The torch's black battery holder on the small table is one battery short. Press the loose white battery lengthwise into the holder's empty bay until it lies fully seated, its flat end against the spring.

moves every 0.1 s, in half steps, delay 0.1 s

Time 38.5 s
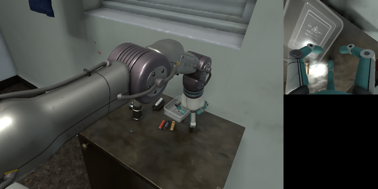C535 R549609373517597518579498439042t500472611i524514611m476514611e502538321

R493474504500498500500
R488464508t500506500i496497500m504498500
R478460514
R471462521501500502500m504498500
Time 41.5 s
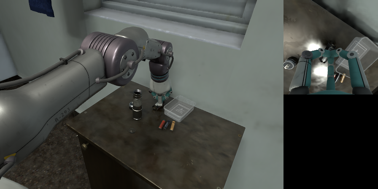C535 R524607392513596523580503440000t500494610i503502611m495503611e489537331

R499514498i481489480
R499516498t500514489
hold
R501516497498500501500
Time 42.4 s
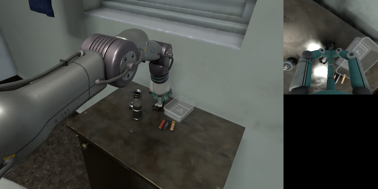C535 R523607392513597522580503440000t500495610i503502611m495503611e489537331

R502456499t500513490i482490482m517490483
R500442496t500513489i482489481m518490482
R498438497i481489480m518490481
R497442495t500508493i488493487m512493488
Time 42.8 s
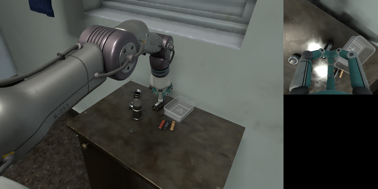C535 R523597392513597522580503440000t500495611i503502611m495503611e488530330

R498450494t500496498i502501496m499501496
R497462492t500487502i512507500m489506500
R498474494t500487501i513508501m488507501
R498486497
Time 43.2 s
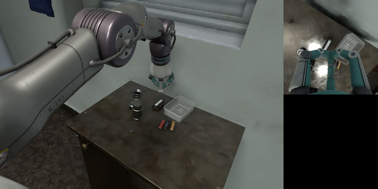C535 R523590391513597523580503440008t500488610i508505610m491505609e487524329

hold
hold
hold
hold
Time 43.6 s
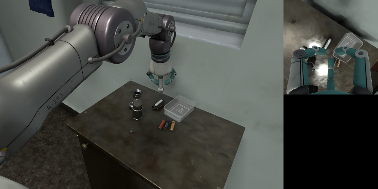C535 R523588391513597522580503440025t500481611i517510611m483510611e487524329

hold
hold
hold
hold
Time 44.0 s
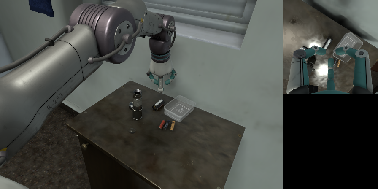C535 R523589391513597522580503440025t500481611i517510612m483510611e487524329

hold
hold
hold
hold
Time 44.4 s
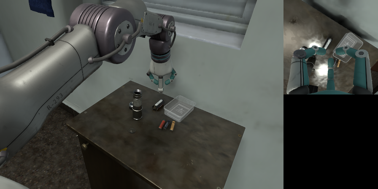C535 R523589391513597522580503440025t500481611i517510612m483510611e487524329

done
